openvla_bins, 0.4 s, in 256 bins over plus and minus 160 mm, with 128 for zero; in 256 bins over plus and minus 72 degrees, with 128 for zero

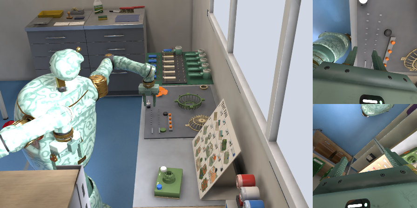R -326 224 1297, 3 86 51, 52 -45 73, 110. L -38 0 1990, 4 86 50, 99 5 -16, 44. Base. Camera 1113, -3 -86 -50

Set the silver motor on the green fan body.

128 128 128 128 128 128 255 123 98 197 128 128 129 101 128 128 128
